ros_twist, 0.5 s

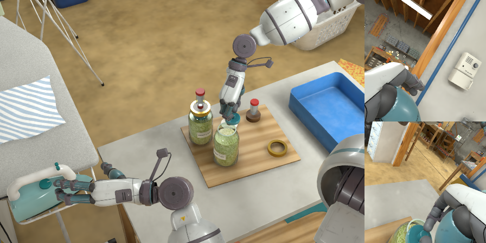R 592 -110 223, -1 3 -100, -15 99 3, 3, tips 24 40 134, 27 71 136, 8 55 79. L 628 502 472, 95 0 -32, -10 -95 -31, 119, tips 21 14 152, 30 -130 154, 6 -130 154. Base. Camera -82 897 1481, 46 -51 -73, -77 -64 -4

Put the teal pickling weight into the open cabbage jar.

right_twist: {linear: {x: 0.002, y: 0.064, z: -0.016}, angular: {x: 0.00, y: 0.00, z: 0.00}}
right_gripper: {position: 0.000}
right_thumb: {thumb_x: 0.000, thumb_y: 0.000, thumb_z: 0.000}
right_index: {index_x: 0.000, index_y: 0.000, index_z: 0.000}
right_middle: {middle_x: 0.000, middle_y: 0.000, middle_z: 0.000}
left_twist: {linear: {x: 0.000, y: 0.000, z: 0.000}, angular: {x: 0.00, y: 0.00, z: 0.00}}
left_gripper: {position: 0.119}
left_thumb: {thumb_x: 0.000, thumb_y: 0.000, thumb_z: 0.000}
left_index: {index_x: 0.000, index_y: 0.000, index_z: 0.000}
left_middle: {middle_x: 0.000, middle_y: 0.000, middle_z: 0.000}
cmd_vel: {linear: {x: 0.000, y: 0.000}, angular: {z: 0.000}}
